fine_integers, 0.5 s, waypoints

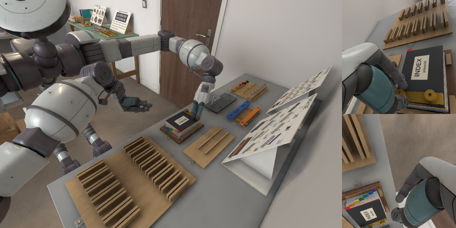R 497 216 143, 59 74 -33, -56 7 -83, 4, tips 21 41 153, 24 76 154, 9 54 93. L 655 410 74, 0 -6 -100, -42 91 -5, 9, tips 23 -38 153, 34 -68 154, 9 -67 154. Base. Camera 948 -196 584, -47 63 -62, 77 64 6
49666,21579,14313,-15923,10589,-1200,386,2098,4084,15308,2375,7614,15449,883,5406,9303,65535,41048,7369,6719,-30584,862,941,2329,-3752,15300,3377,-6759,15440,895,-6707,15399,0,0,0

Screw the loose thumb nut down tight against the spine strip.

49651,21612,14309,-15927,10582,-1195,390,2105,4061,15312,2374,7624,15449,883,5406,9314,65495,41065,7136,1472,-31195,853,0,2237,-5405,14800,3173,-5982,15136,832,-6012,15103,-9,4,1
